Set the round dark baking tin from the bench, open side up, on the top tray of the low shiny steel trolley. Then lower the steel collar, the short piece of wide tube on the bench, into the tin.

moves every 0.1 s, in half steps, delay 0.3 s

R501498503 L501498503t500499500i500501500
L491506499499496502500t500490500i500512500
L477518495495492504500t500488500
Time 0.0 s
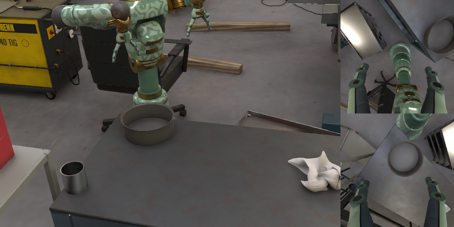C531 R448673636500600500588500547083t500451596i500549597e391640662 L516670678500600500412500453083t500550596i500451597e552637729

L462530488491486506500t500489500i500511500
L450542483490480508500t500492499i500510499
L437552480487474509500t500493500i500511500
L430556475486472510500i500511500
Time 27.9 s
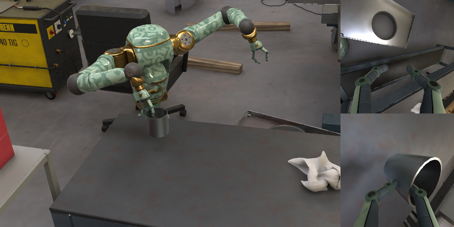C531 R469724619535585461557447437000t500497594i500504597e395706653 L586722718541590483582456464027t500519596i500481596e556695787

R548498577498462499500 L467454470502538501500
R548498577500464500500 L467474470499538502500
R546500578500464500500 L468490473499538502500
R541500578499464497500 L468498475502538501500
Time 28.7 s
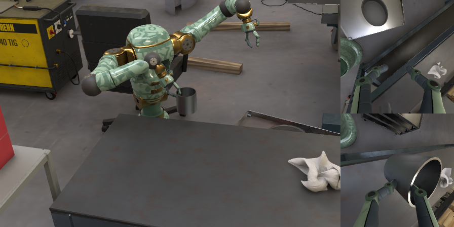C531 R492725653551585486582447477000t500497594i500504597e410705648 L574700706524591467553459426027t500519596i500481596e554682780

R524498560501472498500 L464498478502538501500
R518496547498478499500 L463498479502538501500
R512496533498484499500 L463498479502538501500
R506498520501490498500 L463498479503538499500
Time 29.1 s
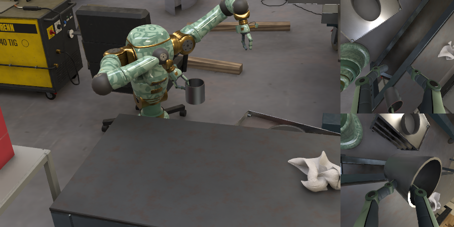C531 R500726670552585500585448500000t500497594i500504597e421704646 L567700700513592463531460413027t500519596i500481596e554680777

R501498510 L463498479503538499500
L462498481500536500500
R497496501499500497500 L461498483500536500500
L463498484503538499500
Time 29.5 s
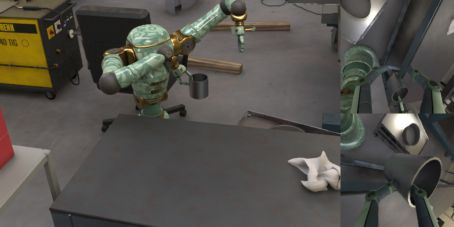C531 R504726678552585507584448512000t500497594i500504597e427704646 L558700695500593463501463407027t500519596i500481596e554677771

L463498484503538499500
L460500485503538499500
L460500485501538498500
L462500486501538498500
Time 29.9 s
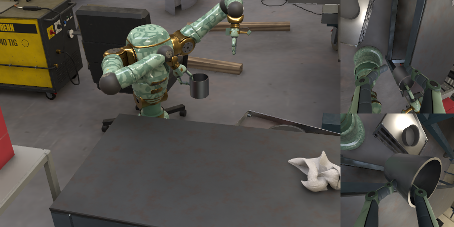C531 R504726678552585507584447512000t500497594i500504597e427704646 L551700691491593465477464410027t500519596i500481596e554675768

L462502488503538499500
Rt500523482i500464454 L462506488503536499500
R496496502 L462508488501536498500
L460510489501538498500
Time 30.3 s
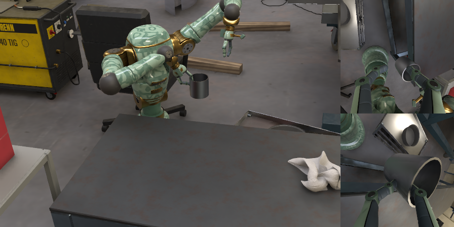C531 R504726678552585507584447512000t500497594i500504597e427704646 L543701687482594470451465420027t500519596i500481596e554672763

L460512492501538498500
L460512492501536498500
L462514493501536498500
L465514492501536498500
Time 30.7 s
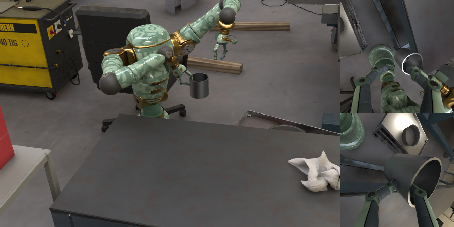C531 R504726678552585507584447512000t500497595i500504597e427704646 L535703685476594478430467436027t500519596i500481596e553671757

L469512493501530498500
L474508496500522500500
L482506498500516500500
L488502500500510500500e503506483
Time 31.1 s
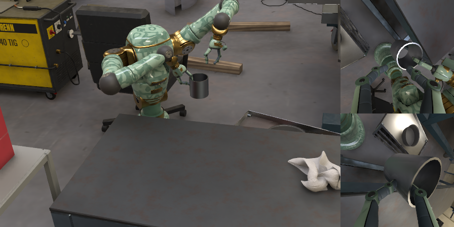C531 R504726678552585507584447512000t500497595i500504597e427704646 L527706683472595486415469458027t500519596i500481596e553670750

L493500500500504500500
Rt500523483i500464453
hold
hold
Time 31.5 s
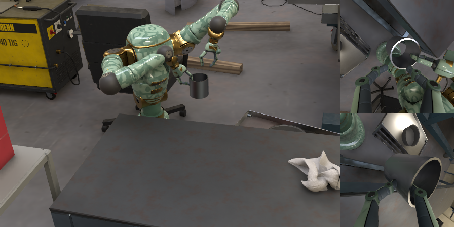C531 R504726678552585507584447512000t500497595i500504597e427704646 L523708682470595490410469470027t500519596i500481596e552670747

hold
hold
R497498501 L498500503
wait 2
R497496501 L497514501
L498532499501502498500
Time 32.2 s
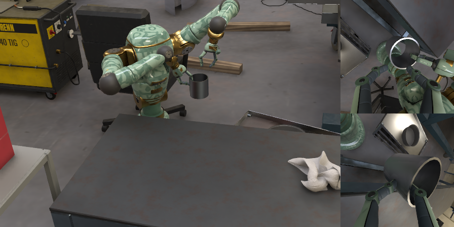C531 R504726678552585507584447512000t500497595i500504597e427704646 L523708682470595490410469470027t500519596i500481596e553670747

L498546499503502499500
L499552497
L501552498502500501500
L500546500
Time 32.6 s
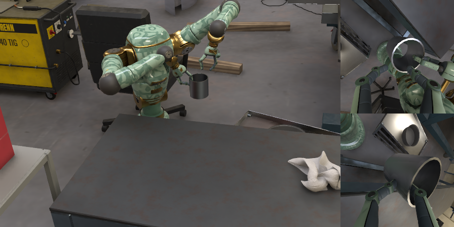C531 R504726678552585507584447512000t500497595i500504597e427704646 L523713681471595491409469471027t500519596i500481596e553671746

L498536499
L497524501501498498500
hold
L497500501500500500500
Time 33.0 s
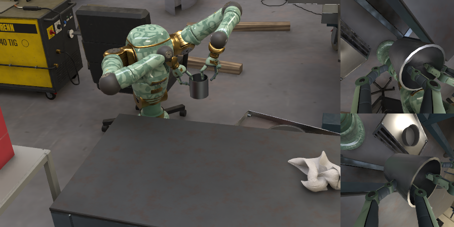C531 R504726678552585507584447512000t500497595i500504597e427704646 L523724681470595492410469470027t500519596i500481596e555674744

hold
Ri500465452
Lt500496500i500504500
hold
Lt500496500
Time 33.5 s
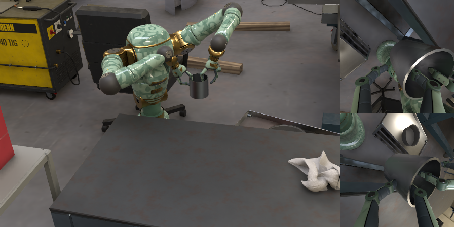C531 R504726678552585507584447512000t500497595i500504597e427704646 L523726681470595493410470470027t500519596i500481596e555675743

Lt500496500i500504500
Lt500496500i500504500
Lt500496500
Lt500496500i500504500
Lt500496500i500504500
Lt500496500i500504500
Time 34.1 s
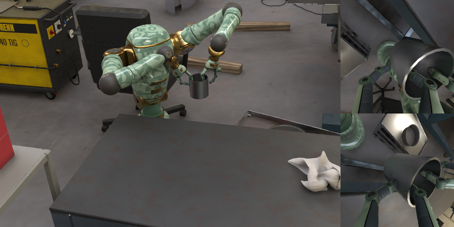C531 R504726678552585507584447512000t500497595i500504597e427704646 L523726681470595493410470470016t500513596i500486596e555675743

Lt500496500i500504500
Lt500496500i500504500
Lt500496500i500504500
L499500502t500501500i500504500
Lt500501500i500504501
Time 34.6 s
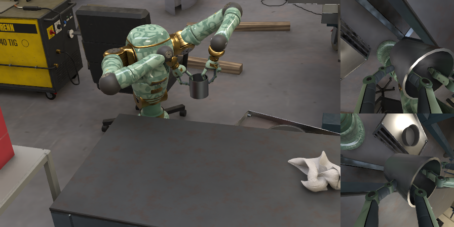C531 R504726678552585507584447512000t500497595i500504597e427704646 L523726681470595493410470470005t500508596i500491596e555675743

Li500505500
Lt500487494i500516491
Lt500476484i500529475
Lt500470474i500533459
Li500533461
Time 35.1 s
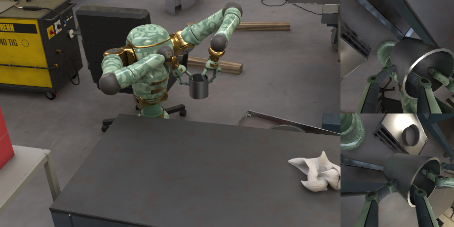C531 R504726678552585507584447512000t500497595i500504597e427704646 L523727681470595493410470470000t500507597i500496597e555675743

Lt500471475
hold
hold
R499498502500500500500t500512493i500474480
